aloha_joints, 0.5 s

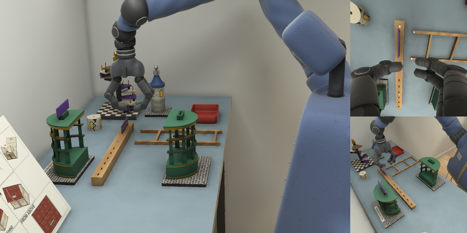R joints 139 17 -123 96 -69 45 -41, 747 -42 915, -2 0 -100, -91 -42 2, 26, tips 0 -25 158, 15 23 160, -15 24 160. Torso joints 332. Base. Camera -379 1403 1543, 52 -79 -34, -84 -54 -4
[2.421, 0.291, -2.155, 1.681, -1.201, 0.785, -0.716, 0.17, 0.000, -0.025, 0.158, 0.015, 0.023, 0.160, -0.015, 0.024, 0.160, 0.332, 0.000, 0.000, 0.000]

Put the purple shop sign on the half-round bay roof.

[2.339, 0.296, -2.211, 1.646, -1.141, 0.698, -0.741, 0.17, 0.000, -0.026, 0.159, 0.015, 0.023, 0.160, -0.015, 0.023, 0.160, 0.333, 0.000, 0.000, 0.000]
